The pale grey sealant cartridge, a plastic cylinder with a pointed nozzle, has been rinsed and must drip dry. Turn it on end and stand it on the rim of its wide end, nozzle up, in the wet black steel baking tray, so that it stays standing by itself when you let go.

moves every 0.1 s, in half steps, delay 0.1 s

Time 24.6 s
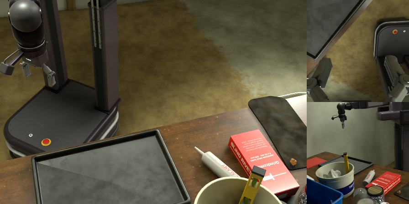C544 R429664436500600500410500544070e423615460

hold
R513500501500496500500
R534500502500488500500
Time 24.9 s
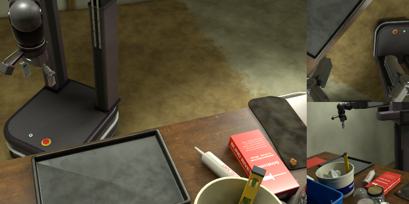C544 R429664436500600500410500544070e423615460

R562500504500480500500
R587500503500472500500
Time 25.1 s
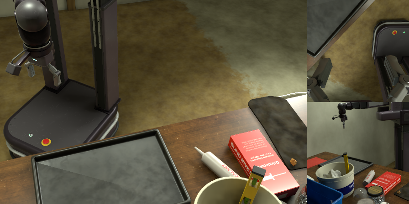C544 R434664436500600500408500538070e426615460

R598500505500468500500
R602500504500466500500
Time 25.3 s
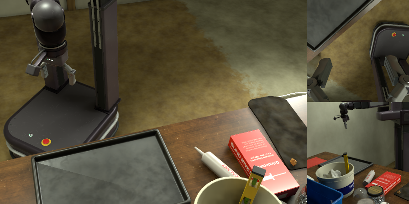C544 R444664437500600500404500528070e434615461

R602500504500466500500
R601500506502468499500
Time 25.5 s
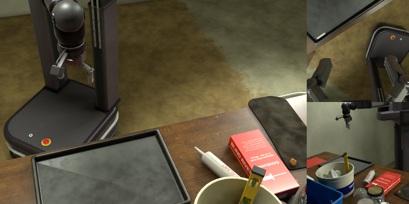C544 R456664438499600500401499515070e444615461

R601500506500468497500
R602500504499468498500
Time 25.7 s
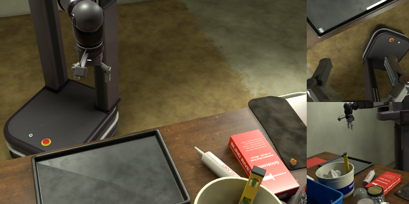C544 R467664439499600500400499503070e453615461

R601500506500468500500
R601500506502470499500
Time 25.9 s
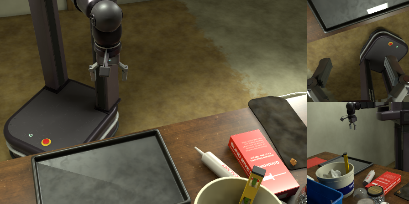C544 R478664439500600499400500490070e463615461

R600500504502470499500
R600500504500470500500
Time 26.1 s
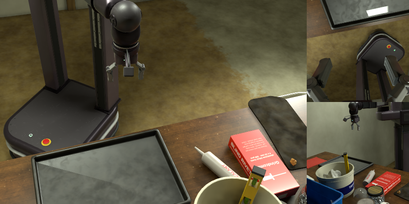C544 R489664440500600500402500479070e473615461

R601500506499470498500
R602500507500472497500
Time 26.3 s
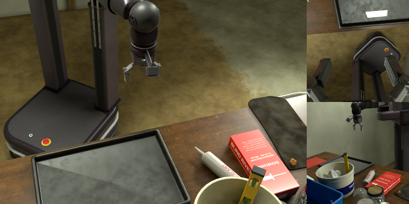C544 R500664441499600500405499468070e483615461

R601500506502472499500
R601500503500472500500
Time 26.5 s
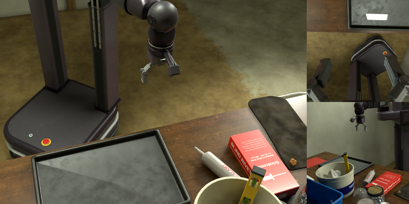C544 R509664442500600500408500460070e493615462

R602500504500472500500
R601500506500472500500
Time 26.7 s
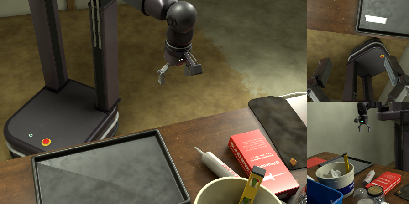C544 R523664443500600500414500448070e504615462

R591500505499476498500
R577500503500480497500
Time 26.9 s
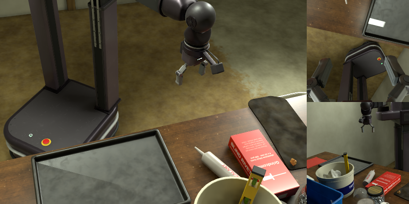C544 R534664444499600500420499440070e515615462

R557500503502486499500
R538500502500490500500
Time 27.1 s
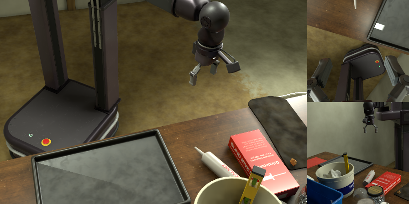C544 R542664444500600500425500434070e522615462

R523500501500494500500
R510500500
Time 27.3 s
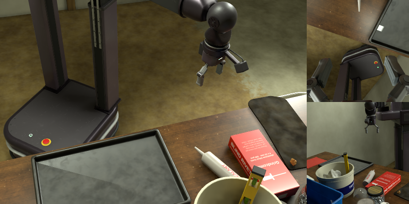C544 R545664444500600500427500432070e527615462

hold
hold
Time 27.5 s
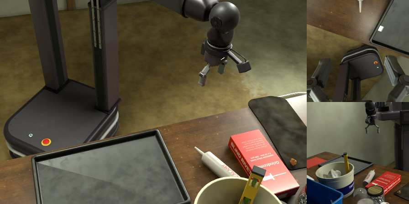C544 R546664444500600500427500432070e528615462

hold
R500506500
R500514500e498514501
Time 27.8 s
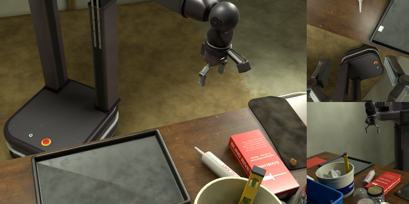C544 R546664444500600500427500432070e528615462

R500524500e498524501
R500532500e498532501
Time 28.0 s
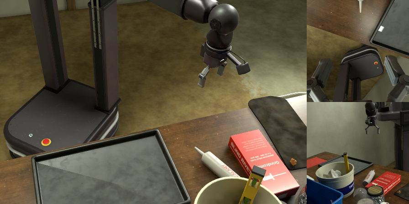C544 R546665444500600500427500432070e528616462

R500542500e498538501
R499550498e498542501
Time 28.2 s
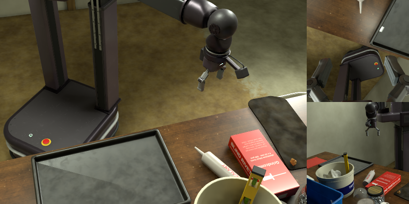C544 R546670445500600500427500432070e528620462

R499556498e498544501
R500556500e498544501
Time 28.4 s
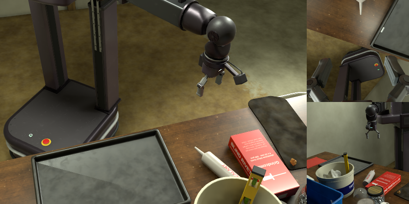C544 R546675444500600500427500432070e528625462

R500556500e498544501
R500554500e498542501
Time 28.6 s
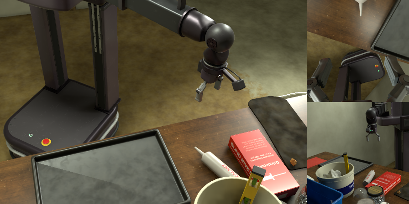C544 R546680444500600500427500432070e528630462

R500558500e498542501
R500556500e498544501
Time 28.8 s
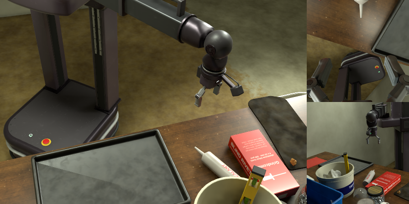C544 R546685444500600500427500432070e528635462

R498556501e498544501
R500556500e498544501
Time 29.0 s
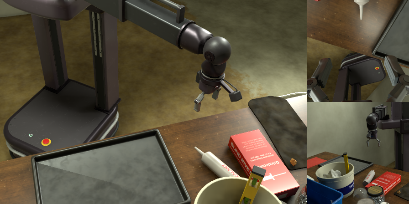C544 R546690444500600500427500432070e528640462

R500556500e500542500
R500556500e500544500
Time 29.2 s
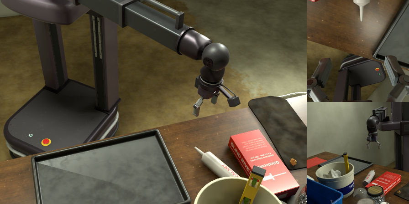C544 R546695445500600500427500432070e528645462

R500556500e498544501
R499556498e500542500
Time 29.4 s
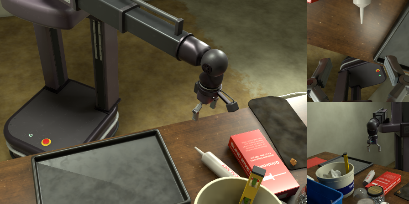C544 R546700445500600500427500432070e528650462

R499556498e500544500
R500556500e498544501
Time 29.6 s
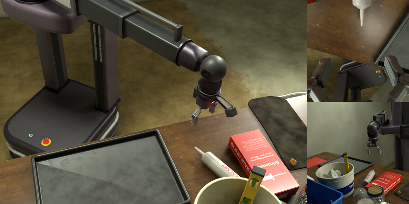C544 R546705444500600500427500432070e528655462

R500556500e498544501
R500556500e498542501
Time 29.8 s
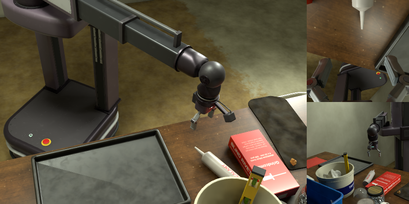C544 R546710444500600500427500432070e528660462

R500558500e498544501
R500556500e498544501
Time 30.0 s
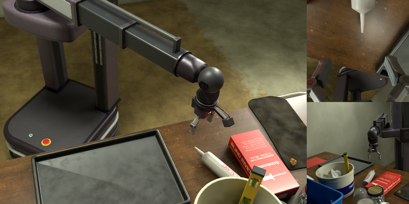C544 R546713444500600500427500432070e528665462

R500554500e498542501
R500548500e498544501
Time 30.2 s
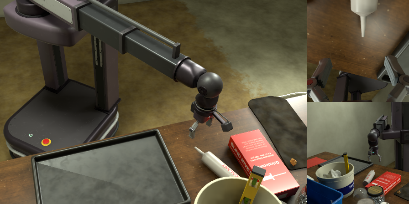C544 R546720444500600500427500432070e528670462

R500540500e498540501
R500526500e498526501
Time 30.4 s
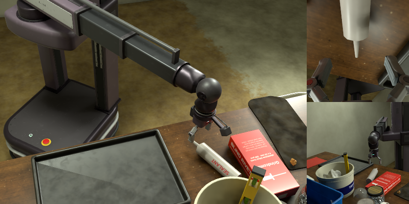C544 R546725444500600500427500432070e528675462

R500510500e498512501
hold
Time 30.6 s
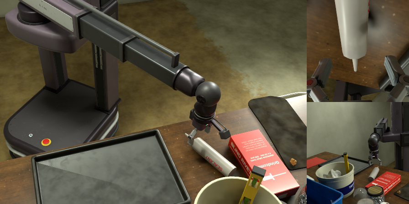C544 R546727444500600500427500432070e528678462

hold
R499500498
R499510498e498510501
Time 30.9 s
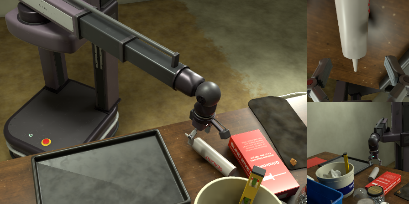C544 R546727444500600500427500432070e528678462

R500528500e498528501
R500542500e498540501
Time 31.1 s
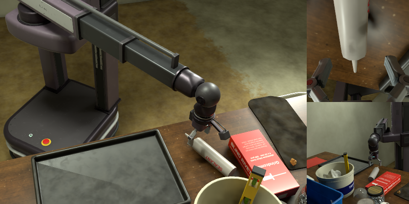C544 R546728444500600500427500432070e528679462

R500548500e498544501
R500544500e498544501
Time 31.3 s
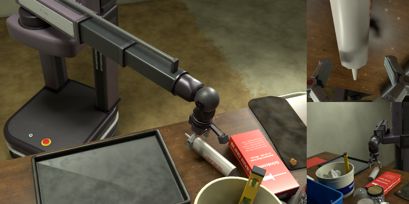C544 R546733444500600500427500432070e528683462

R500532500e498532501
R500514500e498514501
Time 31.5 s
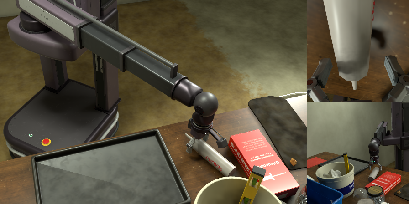C544 R546738444500600500427500432070e528688462

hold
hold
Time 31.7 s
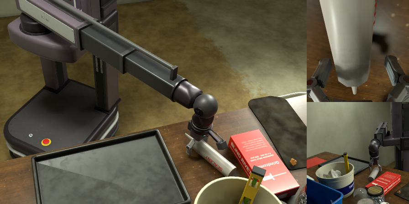C544 R546739444500600500427500432070e528690462

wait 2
R515500487494500495500
R530498470486502488500
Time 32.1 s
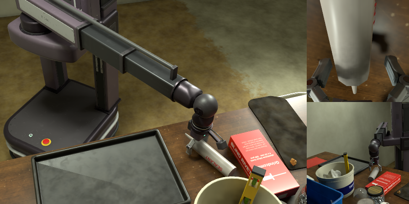C544 R546739444500600500427500432070e528690462

R537498463485504486500
R536496464485504486487
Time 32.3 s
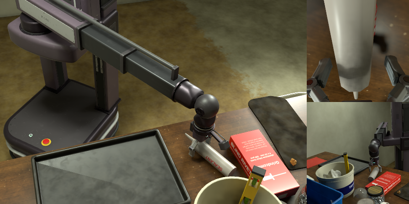C544 R549739441504600495427500432070e529690462

R530496473487502489500
R521496482491502492500
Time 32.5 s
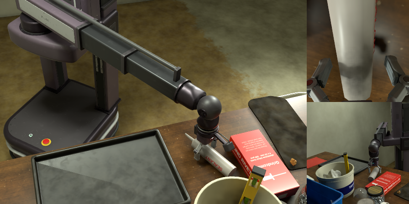C544 R552739438508599491426500433070e531690460

R510498490
hold
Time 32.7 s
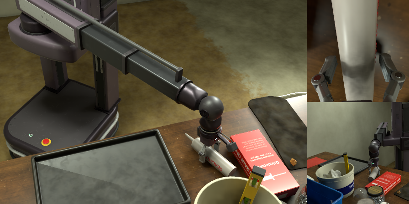C544 R556738436512598487425500434057e532690460

hold
R498500501498500501481
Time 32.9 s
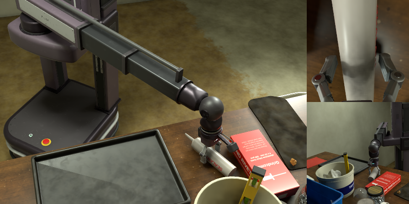C544 R556738435513598486425501434057e532690460

hold
R500500500
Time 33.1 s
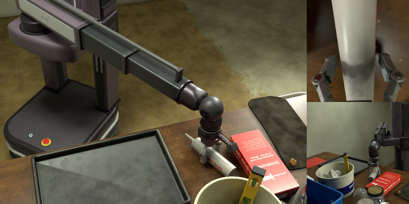C544 R556738435513598486425500434056e532690460

hold
hold
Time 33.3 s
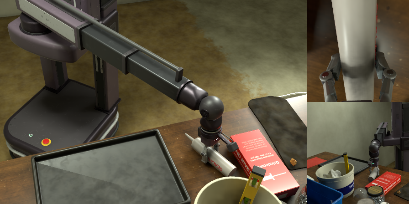C544 R556738435512598485425500434043e532690460

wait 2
R499500498500500500490
hold
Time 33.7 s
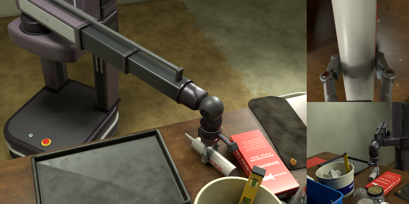C544 R556738435512598485425500434043e532690460

hold
hold
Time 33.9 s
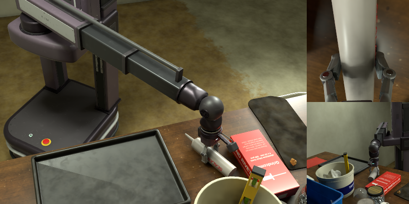C544 R556738435512598486425500434043e532690460

R500500500
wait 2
R500494500
R500482500e499482498
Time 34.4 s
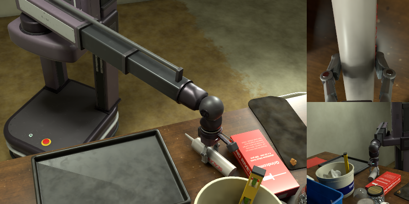C544 R556738435512598485425500434043e532690460

R500464500e499468498
R500454500e497458500
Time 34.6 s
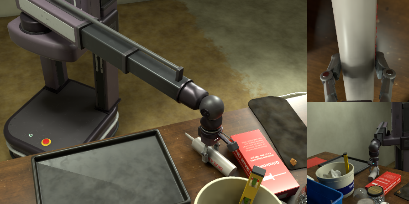C544 R556737435512598486425500434043e532689460

R500454500e497458500
R500466500e497470500
